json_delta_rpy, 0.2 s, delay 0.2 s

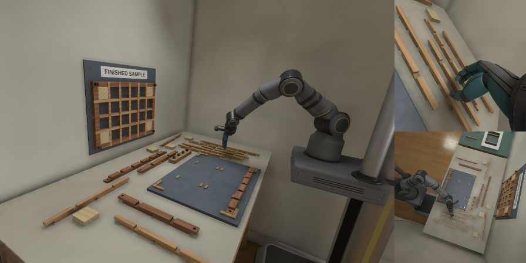R 531 -61 864, 1 0 -100, 32 -95 1, 24, tips 13 21 104, 20 58 105, 5 58 105. Base. Camera 249 992 1236, 39 -88 -27, -90 -43 9

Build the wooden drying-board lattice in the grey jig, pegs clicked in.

{"arm": {"position": {"x": 16.0, "y": -25.1, "z": -5.4}, "rotation": {"roll": 0.0, "pitch": 0.1, "yaw": -5.8}}}
